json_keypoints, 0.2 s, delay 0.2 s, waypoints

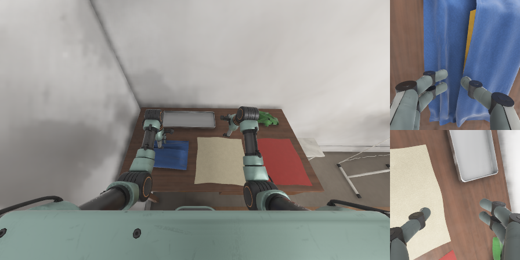R 591 -173 926, 37 15 -91, 92 -22 34, 79, tips 0 -49 146, 12 47 147, -12 47 147. L 514 215 846, -11 0 -99, -99 -1 11, 21, tips 0 18 146, 12 -20 147, -12 -20 147. Base. Head 0 55. Camera 125 25 1561, 57 -1 -82, 0 -100 2
{"right": {"points": [545.9, -191.5, 1035.8, 545.5, -162.4, 909.3, 636.2, -183.7, 942.9], "thumb": [0.0, -48.6, 145.8], "index": [11.5, 47.5, 146.5], "middle": [-11.5, 47.4, 146.8]}, "left": {"points": [527.4, 215.5, 965.1, 493.5, 215.0, 848.2, 533.9, 215.3, 843.5], "thumb": [0.0, 18.0, 145.7], "index": [11.5, -19.8, 146.7], "middle": [-11.5, -19.8, 146.7]}, "base": [0.0, 0.0, 0.000], "head": [0.001, 0.959]}

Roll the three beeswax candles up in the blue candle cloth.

{"right": {"points": [545.8, -191.8, 1035.8, 545.2, -162.4, 909.2, 636.4, -183.9, 943.0], "thumb": [0.0, -49.0, 145.8], "index": [11.5, 48.4, 146.4], "middle": [-11.5, 47.6, 146.7]}, "left": {"points": [533.6, 216.2, 962.0, 504.6, 215.8, 844.8, 531.2, 215.9, 841.3], "thumb": [0.0, 11.2, 145.7], "index": [11.5, -12.0, 146.8], "middle": [-11.5, -12.0, 146.8]}, "base": [0.1, 0.1, 0.000], "head": [0.002, 0.959]}
